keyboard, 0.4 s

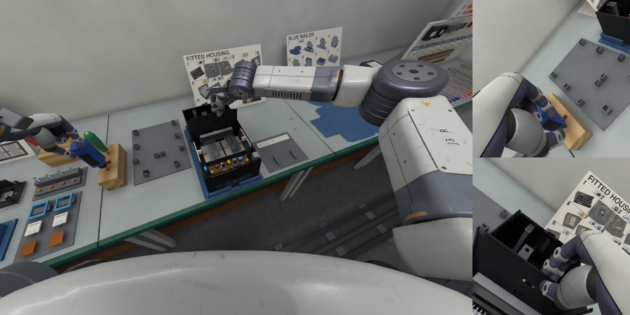R -72 407 505, -15 99 5, -48 -12 87, 0, tips 15 39 124, 23 54 125, 7 51 125, -10 43 56, -22 42 51. L -430 333 267, 0 100 0, 9 0 -100, 8, tips 15 -30 124, 16 -64 125, 6 -43 74, -10 -40 66, -22 -39 59. Base. Head 0 54. Camera 611, 0 81 58, 100 0 0

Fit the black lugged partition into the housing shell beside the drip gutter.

R> a1 f43
